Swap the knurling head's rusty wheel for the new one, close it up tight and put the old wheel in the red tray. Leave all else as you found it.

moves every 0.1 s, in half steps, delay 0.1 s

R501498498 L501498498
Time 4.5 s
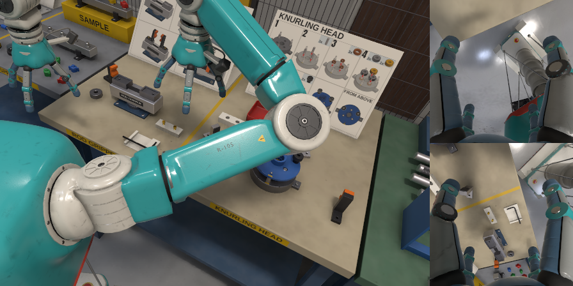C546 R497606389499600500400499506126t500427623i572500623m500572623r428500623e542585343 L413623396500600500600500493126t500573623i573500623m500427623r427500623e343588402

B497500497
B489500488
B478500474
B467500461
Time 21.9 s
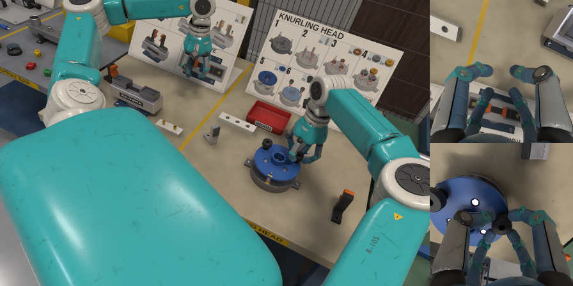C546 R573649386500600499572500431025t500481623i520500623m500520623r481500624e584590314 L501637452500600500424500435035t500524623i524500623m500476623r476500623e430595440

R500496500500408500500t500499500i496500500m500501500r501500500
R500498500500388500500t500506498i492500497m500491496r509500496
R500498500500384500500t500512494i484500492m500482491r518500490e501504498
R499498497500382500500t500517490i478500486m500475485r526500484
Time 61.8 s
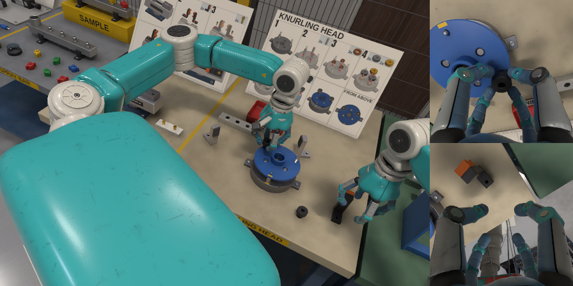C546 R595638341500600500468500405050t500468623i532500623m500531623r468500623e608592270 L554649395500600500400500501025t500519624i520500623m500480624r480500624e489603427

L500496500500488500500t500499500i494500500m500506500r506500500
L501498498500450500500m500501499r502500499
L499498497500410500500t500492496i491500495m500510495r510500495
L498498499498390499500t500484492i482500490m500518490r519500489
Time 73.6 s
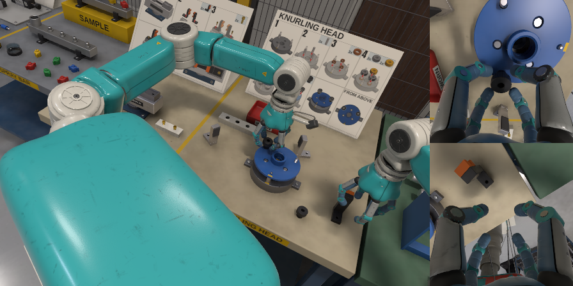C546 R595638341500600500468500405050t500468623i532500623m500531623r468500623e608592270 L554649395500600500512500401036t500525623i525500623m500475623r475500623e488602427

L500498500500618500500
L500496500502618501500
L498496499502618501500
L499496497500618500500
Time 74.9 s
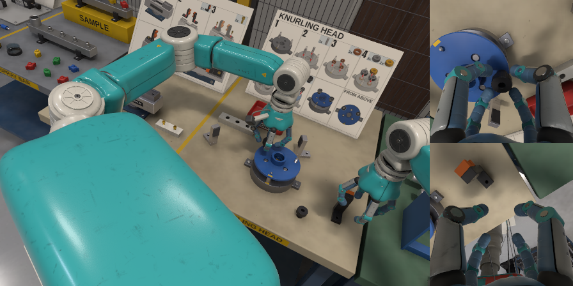C546 R595638341500600500468500405050t500468623i532500623m500531623r468500623e608592270 L554649395500600500404500529036t500525623i525500623m500475623r475500623e489604427

Lt500496500i495500500m500505500r505500500
L498496499500490500500t500496500i495500500m500505500r505500500
L498496499500450500500t500496500i495500500m500505500r505500500
L498498499500408500500t500496500i495500500m500505500r505500500
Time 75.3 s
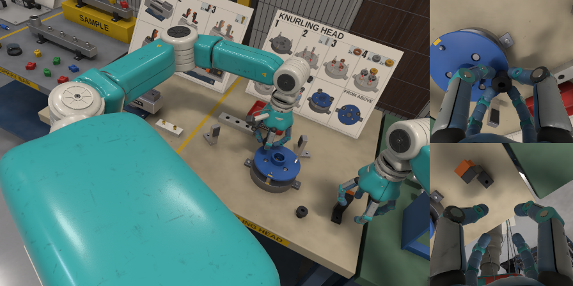C546 R595638341500600500468500405050t500468623i532500623m500531623r468500623e608592270 L554649395500600500402500520026t500520623i519500623m500481623r481500623e489603427

L499498497500390500500t500499500i497500499m500502500r503500499
L499498497500384500500t500493497i488500494m500510495r511500494
L498498499500382500500t500487493i480500488m500519489r520500488
L498498499500382500500t500483490i476500485m500524485r525500484
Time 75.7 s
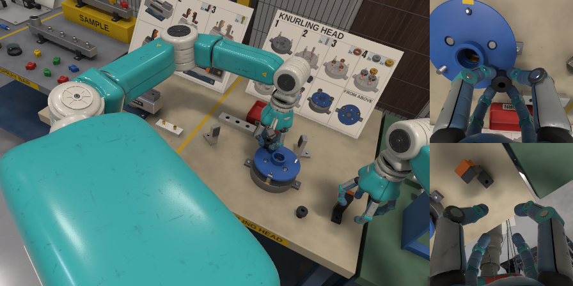C546 R595638341500600500468500405050t500468623i532500623m500531623r468500623e608592270 L554649395500600500419500441023t500518623i518500623m500482623r482500623e489603427

L498496499499382497500t500484491m500523486r524500486
L499496497499382497500
L499496497500382500500t500485492m500522487e501486498
L499496497500380500500
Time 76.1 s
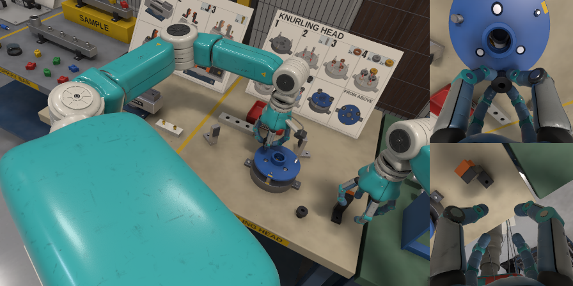C546 R595638341500600499468499405050t500468623i532500623m500531623r468500623e608592270 L554649395500600500505500400021t500517622i517500623m500483622r483500623e489601427

L499496497498380499500
L499496497498382499500
L499496497500382500500
L499496497500382500500
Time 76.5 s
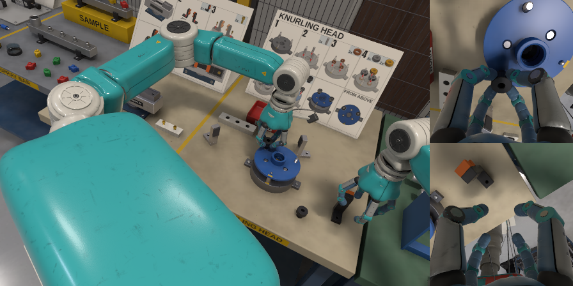C546 R595638341500600499468499405050t500468623i532500623m500531623r468500623e608592270 L554649395500600500574500433021t500517622i517500623m500483622r483500623e488600427

L499496497498382499500
L499496497498382499500
L499496497500382500500
L501496498500382500500
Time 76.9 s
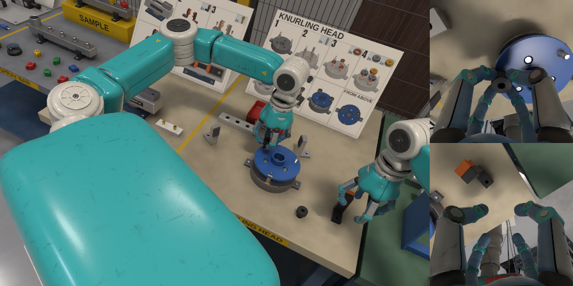C546 R595638341500600499468499405050t500468623i532500623m500531623r468500623e608592270 L554649395500600500599500516021t500517622i517500623m500483622r483500623e488598427

L501496498500382500500
L499496497500382500500
L501496498500382500500
L501496498500382500500
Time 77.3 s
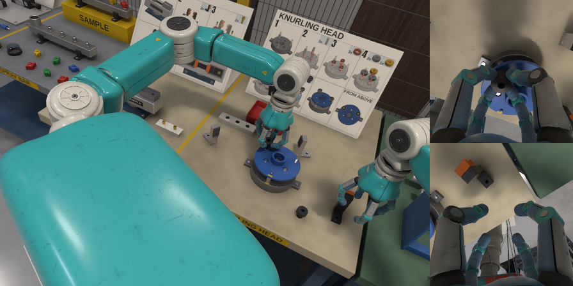C546 R595638341500600500468500405050t500468623i532500623m500531623r468500623e608592270 L554649395500600500550500587021t500517622i517500623m500483622r483500623e488597427

L501494498501380498500
L501492498501380498500
L498492499498382499500
L498492499498390499500
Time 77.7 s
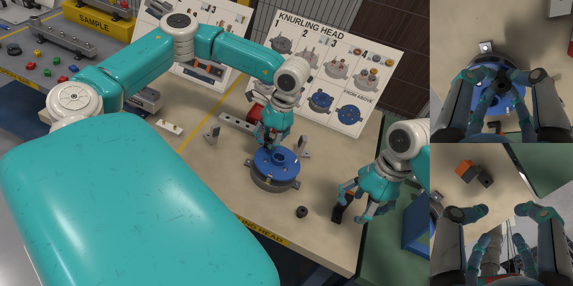C546 R595638341500600500468500405050t500468623i532500623m500531623r468500623e608592270 L554648395500600500453500588021t500517622i517500623m500483622r483500623e488595426

L498494499500432500500
L498496499500476500500
hold
hold
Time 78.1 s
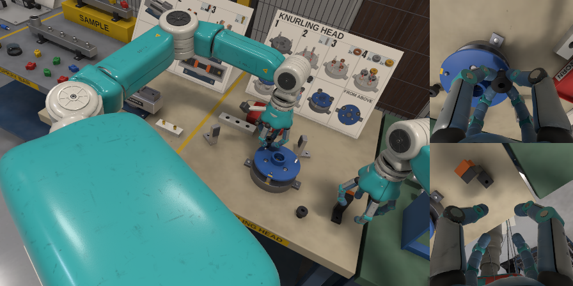C546 R595638341500600500468500405050t500468623i532500623m500531623r468500623e608592270 L554648395500600500429500570021t500517622i517500623m500483622r483500623e488594426

R478498525500502500500 L497476501
R457502553500504500500 L490456507
R439504578501504498500 L466458533
R427504592501504498500e465496598 L441472559
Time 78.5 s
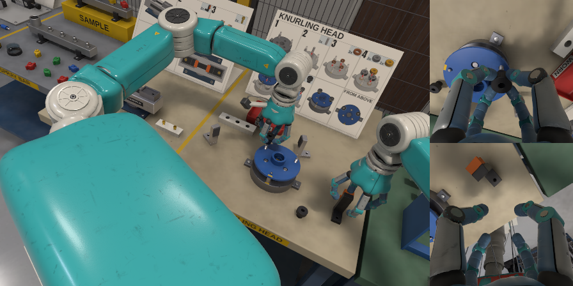C546 R589639349500600499466499406050t500468623i532500623m500531623r468500623e605593282 L552642396500600500429500570021t500517622i517500623m500483622r483500623e484591428

R418504602500506500500 L427484577
R418506602500506500500 L420494583
R422506599502506501500 L417498584
R427504592502506501500 L419496585
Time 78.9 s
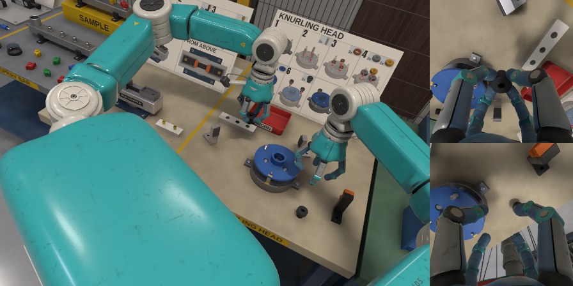C546 R572641371500600499462499407050t500468623i532500623m500531623r468500623e593593305 L537640414501600500429500570021t500517622i517500623m500483622r483500623e464591437

R440502572e437496568 L419496585
R459502550501502498500e451496546 L419498585
R481500524 L420498583
R492498508 L420500583
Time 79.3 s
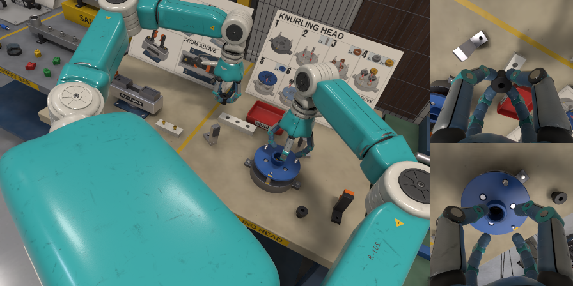C546 R560642385500600499460499408050t500468623i532500623m500531623r468500623e582593316 L519640433501600500429501570021t500517622i517500623m500483622r483500623e444591440

L423514582
L428532573
L452566549
L476590524
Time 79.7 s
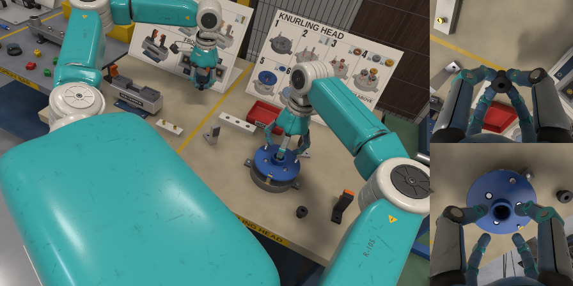C546 R560642386500600499460500408050t500468623i532500623m500531623r468500623e582593317 L503646450501600499429501570021t500517622i517500623m500483622r483500623e430594439

L492588508502500501500
L497568501e503518503
L499544497
R499496497 L501522498
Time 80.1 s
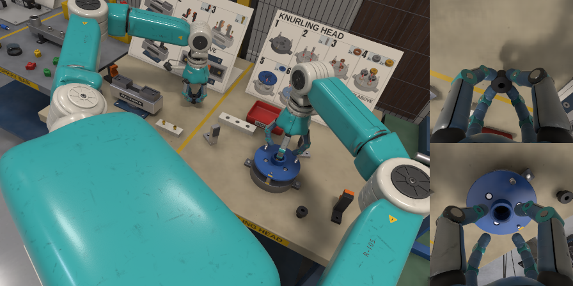C546 R560642386500600499460499408050t500468623i532500623m500531623r468500623e582593316 L501664451500600500429500570021t500517622i517500623m500483622r483500623e430598440

L498510499
L498500499
hold
hold
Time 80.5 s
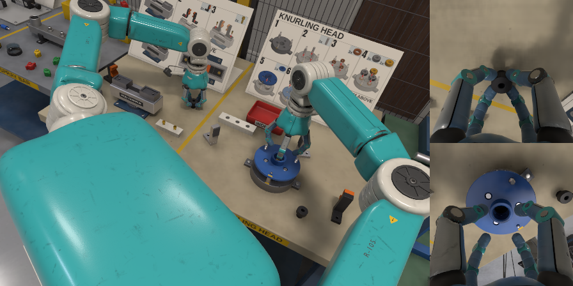C546 R560642386500600499460500408050t500468623i532500623m500531623r468500623e582593316 L502666451500600500429500570021t500517622i517500622m500483622r483500623e430599440

R498518499t500503499i495500499m500496499r504500499 Lt500492496i488500494m500512494r512500494
R498538499t500508498i489500497m500490498r510500498 Lt500501500i499500500m500501500r501500500
R498544499t500503499i496500499m500496499r504500499 Lt500502500i501500500m500499500r499500500
R498536499t500499501i502500501m500502501r498500501 L498494499t500503500i502500500m500497500r498500500
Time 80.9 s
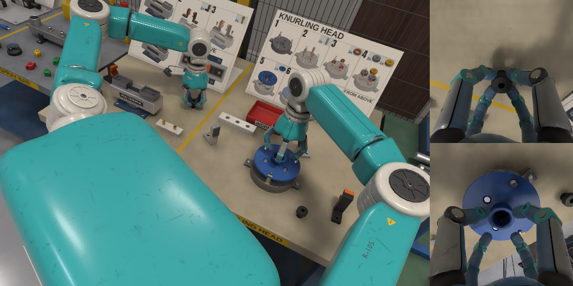C546 R560650386500600499460500408039t500473622i525500622m500526622r474500622e583597317 L502666451500600500429500570025t500520623i519500623m500481623r481500623e430599440

R498520499 L498472499t500503500i503500500m500496500r497500500
Ri504500501 L498442499t500508500i509500500m500492500r492500500
R498496499502500501500t500499500 L499408497500504500500t500509500i511500500m500490500r490500500
L497392497500514500500i509500500
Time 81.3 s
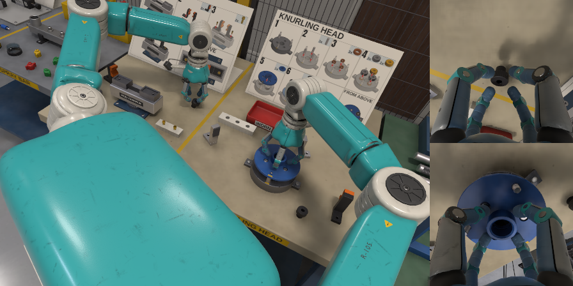C546 R560652386500600500460500408046t500470624i530500623m500530623r470500623e583599316 L502655451500600500430500571038t500526623i525500623m500475623r475500623e429595439

L498404499500542500500
L498430499500564500500
L498458499500560500500
L498478499500544500500
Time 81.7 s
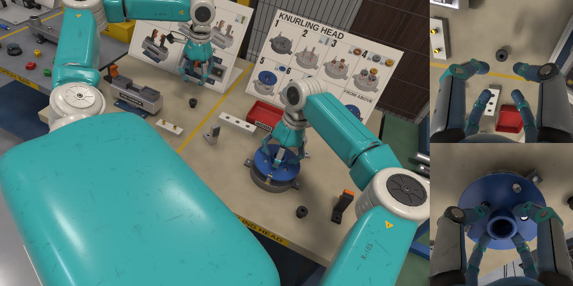C546 R560652386500600500460500408047t500470623i530500623m500530623r470500623e583599316 L502639451501600500461500592046t500530623i530500623m500470623r470500623e429591438

L499490497500524500500
hold
hold
hold
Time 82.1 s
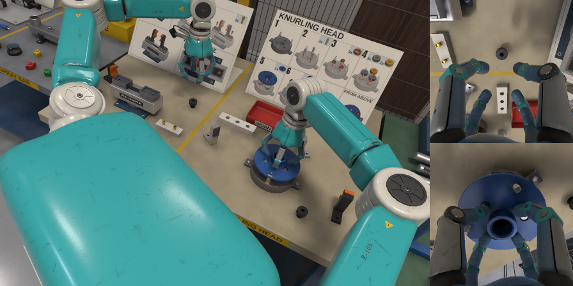C546 R560652386500600500460500408047t500470623i530500623m500530623r470500623e583599316 L502639451501600500471500596046t500530623i530500623m500470623r470500623e429591438

Lt500502500i510500501m500498500r490500501
hold
Li510500501r490500501
Li510500501r490500501
Li510500500r490500500
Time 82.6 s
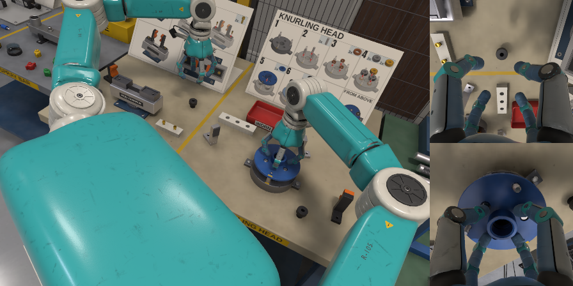C546 R560652386500600500460500408047t500470623i530500623m500530623r470500623e583599316 L502639451501600500471500596050t500532623i541500624m500468623r459500624e429591439

Li510500500r490500500
Li510500499r490500499
Li510500499r490500499
Li510500499r490500499
